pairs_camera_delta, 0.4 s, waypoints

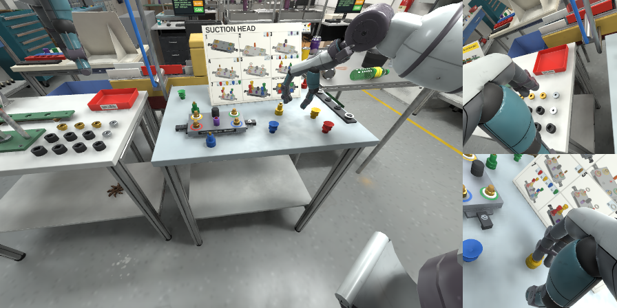R 232 -192 608, 0 71 71, -68 -52 52, 42, tips 21 27 153, 34 89 155, 9 90 155. L -333 -210 369, 0 71 71, 62 55 -55, 119, tips 22 14 152, 30 -130 154, 6 -130 154. Base. Camera 376, 0 -71 -71

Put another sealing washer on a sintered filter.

R: position x=+156 y=+7 z=+12 rotation rx=-0.1 ry=+6.3 rz=+5.9 grip=+1 thumb thumb_x=+0 thumb_y=+0 thumb_z=+0 index index_x=+0 index_y=+0 index_z=+0 | L: position x=+0 y=+0 z=+0
